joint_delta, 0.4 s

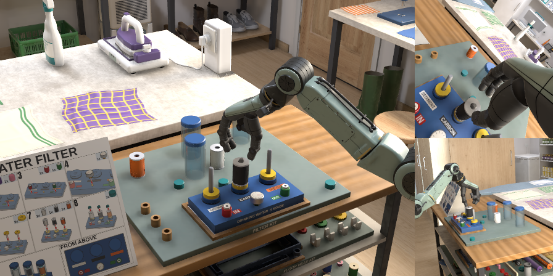R joints -30 3 121 -6 -86 9, 506 241 168, 1 1 -100, 94 33 1, 47, tips 19 23 149, 31 89 150, 8 90 150, -13 48 79. Torso joints 789. Base. Camera -564 955 927, 75 -44 -49, -50 -87 0

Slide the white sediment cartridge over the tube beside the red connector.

R527608382413483623501t500500500i500501500m500501500r500500500
